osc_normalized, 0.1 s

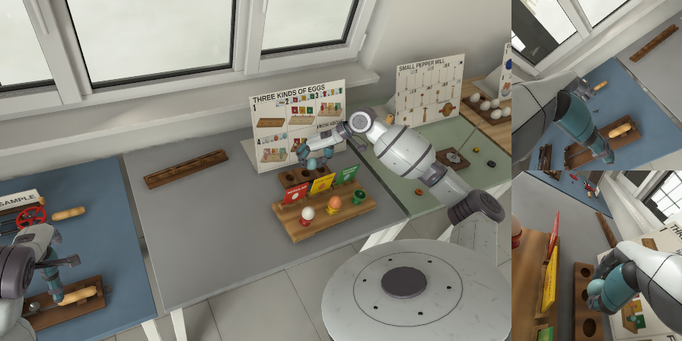R 781 -330 93, 4 2 -100, 46 89 3, 35, tips 21 29 154, 30 84 155, 6 84 154. L 579 508 261, 0 0 -100, -100 0 0, 119, tips 21 14 152, 30 -130 154, 6 -130 154. Base. Camera 110 311 1022, 57 -34 -75, -41 -91 10

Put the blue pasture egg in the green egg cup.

[-0.058, -0.039, 0.087, 0.005, -0.013, 0.000, 0.66, 0.000, 0.000, 0.000, 0.000, 0.000, 0.000, 0.000, 0.000, 0.000, 0.000, 0.000, 0.000, 0.000, 0.000, 0.000, -1.00, 0.000, 0.000, 0.000, 0.000, 0.000, 0.000, 0.000, 0.000, 0.000, 0.000, 0.000, 0.000]
